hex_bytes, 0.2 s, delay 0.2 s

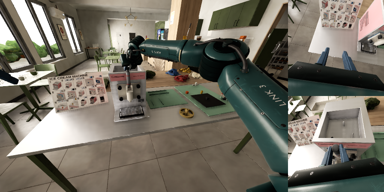R -102 150 604, -36 62 70, 89 0 45, 22. L -471 118 303, -13 77 63, 98 0 20, 43. Base. Camera 530, 0 50 86, 100 0 0

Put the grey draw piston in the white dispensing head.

7D17FC826800800800FF28008008008008008009C0800800800
